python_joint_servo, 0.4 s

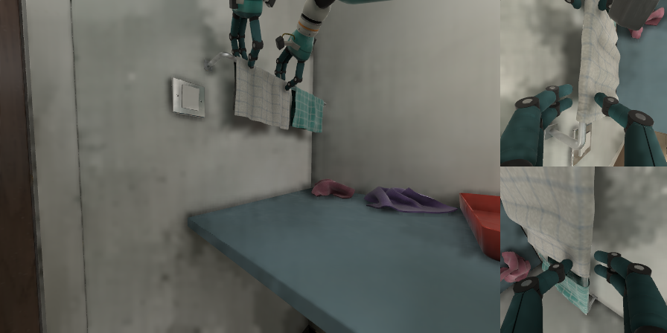R joints 126 46 -59 48 72 -66 2, 779 -155 424, 83 18 -53, 44 39 81, 31, tips 0 -25 145, 12 23 147, -12 23 147. L joints 157 -13 114 44 -100 -76 32, 668 -18 431, 72 0 -70, -60 -51 -62, 32, tips 0 25 145, 12 -24 147, -12 -24 147. Torso joints 433. Base. Head -3 3. Camera 194 -5 157, 100 -5 -5, -5 -100 0
right.servo_j([2.195, 0.811, -1.032, 0.832, 1.259, -1.155, 0.042])
right.gripper.move(0.031)
right.move_thumb(0.000, -0.025, 0.145)
right.move_index(0.012, 0.023, 0.147)
right.move_middle(-0.012, 0.023, 0.147)
left.servo_j([2.740, -0.223, 1.986, 0.775, -1.750, -1.324, 0.564])
left.gripper.move(0.032)
left.move_thumb(0.000, 0.025, 0.145)
left.move_index(0.012, -0.024, 0.147)
left.move_middle(-0.012, -0.024, 0.147)
torso.move(0.433)
base.move(0.000, 0.000, 0.000)
head.move(-0.051, 0.050)

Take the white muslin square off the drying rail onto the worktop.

right.servo_j([2.195, 0.812, -1.032, 0.833, 1.258, -1.155, 0.043])
right.gripper.move(0.022)
right.move_thumb(0.000, -0.021, 0.145)
right.move_index(0.012, 0.018, 0.147)
right.move_middle(-0.012, 0.018, 0.147)
left.servo_j([2.740, -0.223, 1.987, 0.776, -1.750, -1.323, 0.563])
left.gripper.move(0.021)
left.move_thumb(0.000, 0.020, 0.145)
left.move_index(0.012, -0.019, 0.147)
left.move_middle(-0.012, -0.018, 0.147)
head.move(-0.049, 0.051)
